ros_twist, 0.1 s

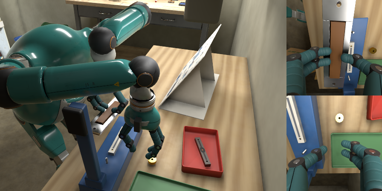R 610 -219 116, 0 0 -100, 96 29 0, 30, tips 0 -24 145, 12 23 146, -12 23 146. L 439 -148 130, 0 1 -100, 98 18 0, 18, tips 0 21 130, 12 -14 133, -12 -14 131. Base. Camera 850 -608 588, -44 71 -55, 85 53 2

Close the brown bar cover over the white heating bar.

right_twist: {linear: {x: 0.000, y: 0.000, z: 0.000}, angular: {x: 0.00, y: 0.00, z: 0.00}}
right_gripper: {position: 0.030}
right_thumb: {thumb_x: 0.000, thumb_y: 0.000, thumb_z: 0.000}
right_index: {index_x: 0.000, index_y: 0.000, index_z: 0.000}
right_middle: {middle_x: 0.000, middle_y: 0.000, middle_z: 0.000}
left_twist: {linear: {x: 0.021, y: -0.135, z: -0.016}, angular: {x: -0.04, y: -0.04, z: 0.29}}
left_gripper: {position: 0.003}
left_thumb: {thumb_x: 0.000, thumb_y: 0.000, thumb_z: 0.000}
left_index: {index_x: 0.000, index_y: 0.000, index_z: 0.000}
left_middle: {middle_x: 0.000, middle_y: 0.000, middle_z: 0.000}
cmd_vel: {linear: {x: 0.000, y: 0.000}, angular: {z: 0.00}}
